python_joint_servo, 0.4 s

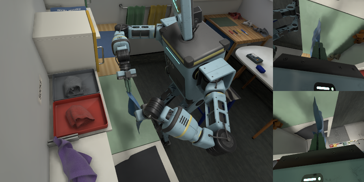R joints 105 27 -83 108 93 -54 -12, 442 59 266, 0 67 -74, -100 1 1, 3. L joints 94 64 -61 113 103 -88 -42, 442 267 275, 0 -38 -93, 100 0 0, 2. Torso joints 444. Base. Camera 697 667 1012, -30 -59 -75, -93 35 10
right.servo_j([1.833, 0.470, -1.448, 1.878, 1.625, -0.949, -0.203])
right.gripper.move(0.003)
left.servo_j([1.639, 1.124, -1.060, 1.975, 1.794, -1.539, -0.731])
left.gripper.move(0.002)
torso.move(0.444)
base.move(0.000, 0.000, 0.000)

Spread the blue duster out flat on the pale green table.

right.servo_j([1.792, 0.481, -1.493, 1.845, 1.608, -0.902, -0.263])
right.gripper.move(0.000)
left.servo_j([1.621, 1.112, -1.068, 1.943, 1.772, -1.525, -0.758])
left.gripper.move(0.000)
